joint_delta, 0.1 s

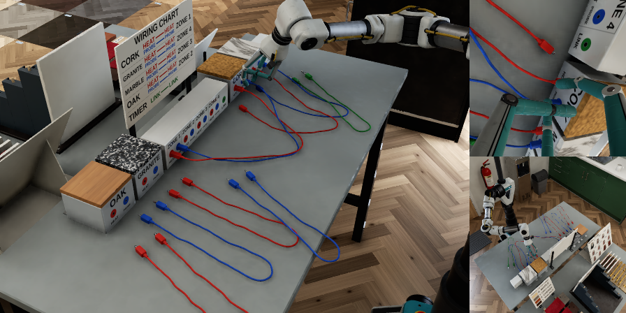R joints 72 48 -69 98 52 -85 64, 740 -323 75, 43 -14 -89, 84 -28 46, 38, tips 0 37 173, 18 10 199, -17 9 200. Torso joints 331. Base. Camera 284 1056 936, 27 -73 -62, -94 -35 0

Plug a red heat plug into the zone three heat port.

R505437490502470426621501t500500499i501500500m500500500 B500500500
